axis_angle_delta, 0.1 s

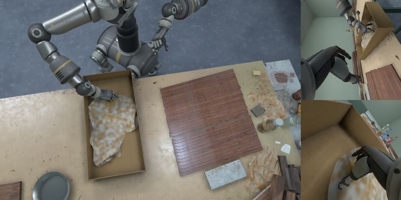R 290 -490 14, 4 -4 -100, 73 68 0, 61, tips 11 -11 103, 13 88 104, 5 36 63, -8 34 55, -18 33 50. L 424 -173 226, 65 -43 -62, 36 90 -24, 39, tips 13 -4 104, 13 -74 105, 5 -37 62, -8 -34 55, -18 -33 50. Camera 705 -681 1123, -18 27 -95, 81 58 1

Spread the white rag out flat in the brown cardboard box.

right position: -0.8 1.6 -0.3; rotation: 0.12 0.08 -0.99 3.5; gripper: 4.6; thumb: 0.5 0.4 0.2; index: 0.1 0.2 -0.1; middle: 0.0 0.0 -0.1; ring: 0.0 0.0 0.0; little: 0.1 0.0 0.0
left position: 0.0 0.0 0.0; gripper: 3.9; thumb: 0.0 0.0 0.0; middle: -0.1 0.0 0.0; little: -0.1 0.0 0.0
